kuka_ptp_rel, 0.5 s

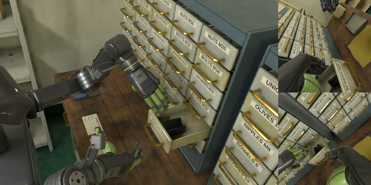R joints 104 67 -41 142 -84 80 -27, 322 -120 1293, 33 91 -26, 81 -41 -42, 96, tips 15 -12 123, 21 106 124, 4 106 125, -13 107 122, -28 104 102. L joints 85 17 -34 94 76 -98 -24, 495 30 1230, 41 -4 -91, -11 99 -9, 92, tips 15 7 124, 21 -101 126, 4 -100 125, -12 -101 122, -27 -98 106. Torso joints 418. Camera 162 -530 1833, 34 68 -65, 91 -41 6

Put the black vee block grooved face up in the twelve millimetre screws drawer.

R: PTP_REL {A1 -0.65, A2 0.54, A3 -0.04, A4 0.55, A5 -0.34, A6 -0.58, A7 -0.04}
L: PTP_REL {A1 -0.62, A2 4.81, A3 0.18, A4 9.22, A5 3.14, A6 -1.09, A7 7.20}
SET_torso({t1 3.5})
